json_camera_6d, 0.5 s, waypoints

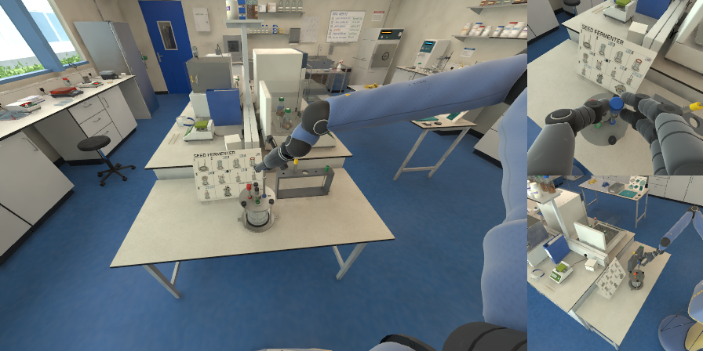R 4 -41 766, -38 20 90, 81 -39 43, 15, tips 0 -19 176, 15 18 178, -15 19 177. Base. Camera 1640, 0 -76 -65
{"arm": {"position": [0.004, -0.041, 0.766], "rotation": [-0.441, -0.898, 0.010, 0.812, -0.394, 0.430], "gripper": 0.015, "thumb": [0.000, -0.019, 0.176], "index": [0.015, 0.018, 0.178], "middle": [-0.015, 0.019, 0.177]}, "base": [0.000, 0.000, 0.000]}

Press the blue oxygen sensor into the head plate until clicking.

{"arm": {"position": [0.004, 0.018, 0.815], "rotation": [-0.447, -0.895, 0.013, 0.812, -0.399, 0.427], "gripper": 0.000, "thumb": [0.000, 0.005, 0.164], "index": [0.015, -0.003, 0.169], "middle": [-0.015, 0.000, 0.170]}, "base": [0.000, 0.000, 0.000]}
